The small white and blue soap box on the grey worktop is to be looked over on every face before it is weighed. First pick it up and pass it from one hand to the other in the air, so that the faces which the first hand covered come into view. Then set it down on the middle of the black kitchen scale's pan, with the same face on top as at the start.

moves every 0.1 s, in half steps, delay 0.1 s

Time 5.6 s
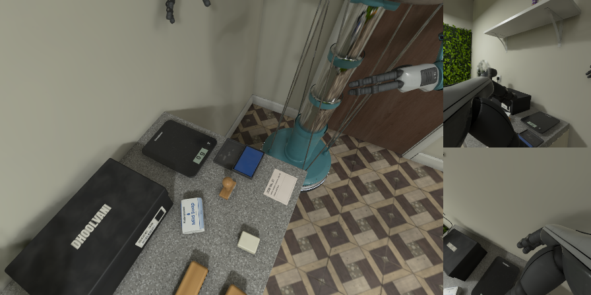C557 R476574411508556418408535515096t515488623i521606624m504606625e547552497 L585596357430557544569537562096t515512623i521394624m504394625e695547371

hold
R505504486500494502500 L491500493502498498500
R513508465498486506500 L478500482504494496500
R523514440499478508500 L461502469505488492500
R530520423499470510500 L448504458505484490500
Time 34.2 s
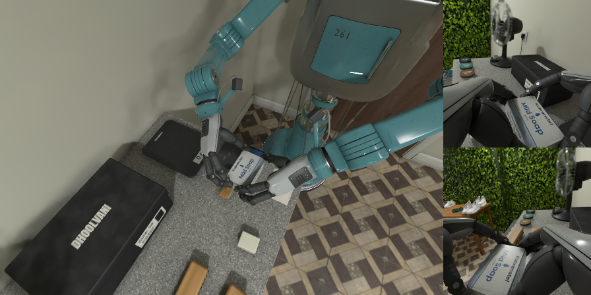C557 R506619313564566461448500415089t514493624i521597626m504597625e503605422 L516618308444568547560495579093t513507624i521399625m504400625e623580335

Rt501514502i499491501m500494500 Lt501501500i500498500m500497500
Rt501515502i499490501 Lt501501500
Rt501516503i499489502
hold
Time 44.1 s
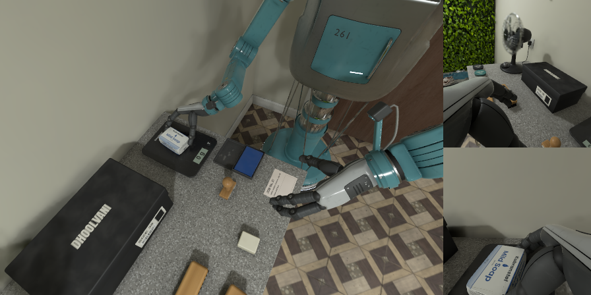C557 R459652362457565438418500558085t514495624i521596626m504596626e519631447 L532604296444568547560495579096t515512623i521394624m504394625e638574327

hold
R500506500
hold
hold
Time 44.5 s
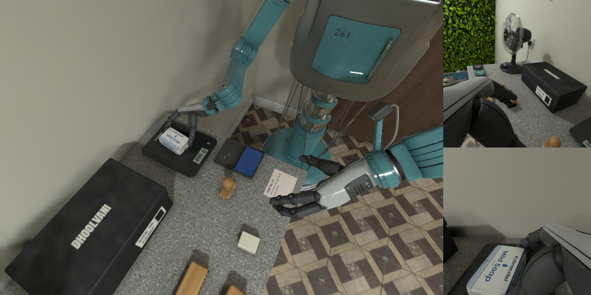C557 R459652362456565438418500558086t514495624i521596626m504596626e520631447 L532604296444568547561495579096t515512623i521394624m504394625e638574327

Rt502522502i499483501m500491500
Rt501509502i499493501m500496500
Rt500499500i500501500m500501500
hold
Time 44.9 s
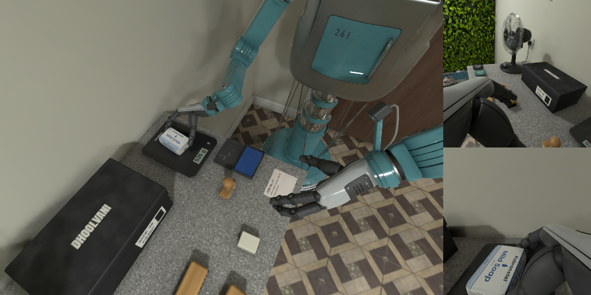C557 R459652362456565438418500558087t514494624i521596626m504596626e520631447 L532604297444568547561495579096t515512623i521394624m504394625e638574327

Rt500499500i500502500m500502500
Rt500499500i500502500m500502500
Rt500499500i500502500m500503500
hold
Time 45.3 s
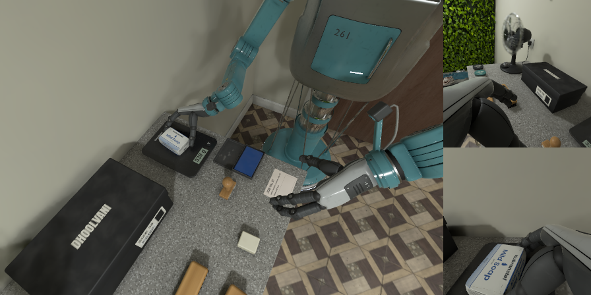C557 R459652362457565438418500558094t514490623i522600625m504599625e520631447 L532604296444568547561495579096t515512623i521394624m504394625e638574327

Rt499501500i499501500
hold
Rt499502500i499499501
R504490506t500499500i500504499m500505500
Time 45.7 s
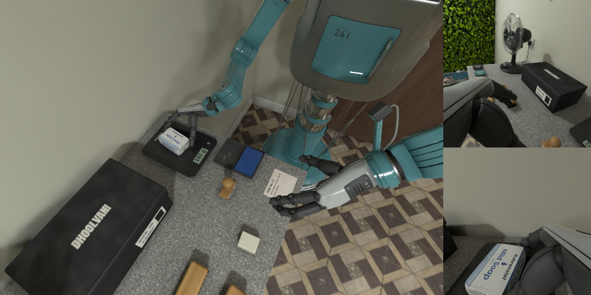C557 R459652362457565438418501558096t514490623i521602625m504600626e520631447 L532604296444568547561495579096t515512623i521394624m504394625e638574327

R511476515t501498499i500504498m500506500
R518460527i500504498
R525448538i500503499e493498533
R529438542t501499500i500503499e491496533
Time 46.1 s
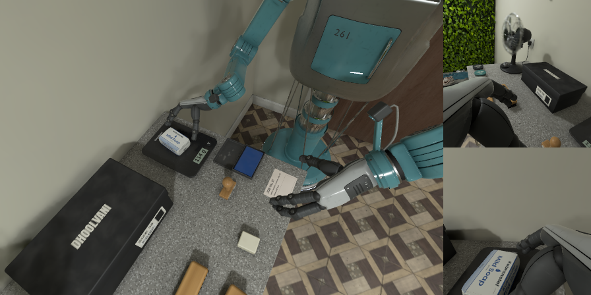C557 R462646366457565438418501558096t514488623i521603625m504606626e520632450 L532604296444568547561495579096t515512623i521394624m504394625e638574327

R532436544e490496531
R529444540e494496523
R520456530e495496516
R511474517
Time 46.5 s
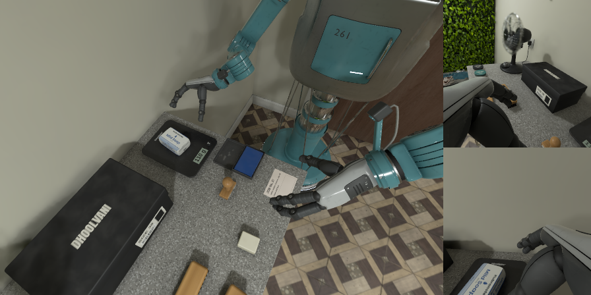C557 R469634375457565438418501558096t515487623i521606624m504606626e518631457 L532604296444568547561495579096t515512623i521394624m504394625e638575327

R504490506
hold
R500500500
hold
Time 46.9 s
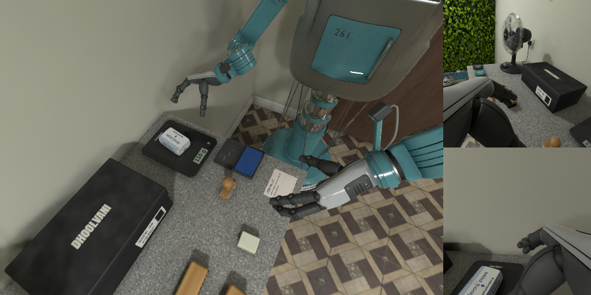C557 R470631377457565438418501558096t515487623i521606624m504606626e518631458 L532604296444568547560495579096t515512623i521394624m504394625e638574327

hold
hold
hold
hold
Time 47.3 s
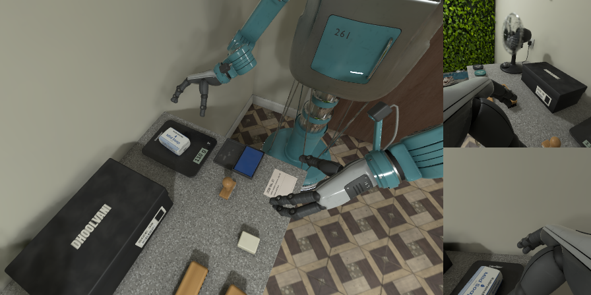C557 R470631377457565438418501558096t515487623i521606624m504606626e518631458 L532604296444568547561495579096t515512623i521394624m504394625e638574327

hold
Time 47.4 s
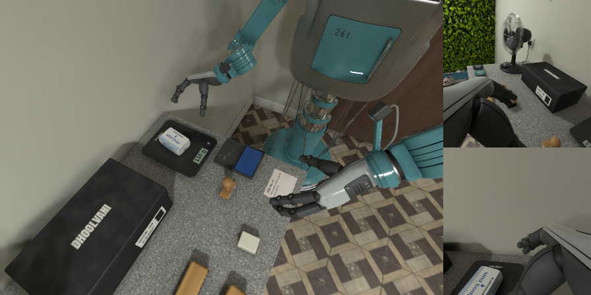C557 R470631377457565438418501558096t515487623i521606624m504606626e518631458 L532604296444568547561495579096t515512623i521394624m504394625e638574327

hold
hold
hold
hold
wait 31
done
